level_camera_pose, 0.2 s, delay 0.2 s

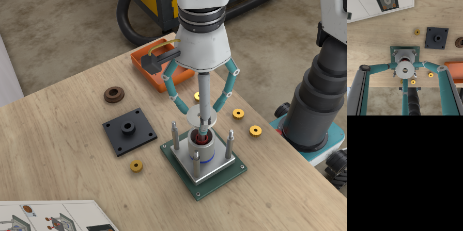R 19 433 335, 0 100 0, -3 0 100, 51, tips 0 -32 198, 28 16 199, -28 16 199. Camera 594, -6 79 61, 100 8 0
R505608334500600500497500600051t500500500i500500500m500500500

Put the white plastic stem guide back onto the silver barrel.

R505613333500600500497500600036t500510498i487493497m513492497
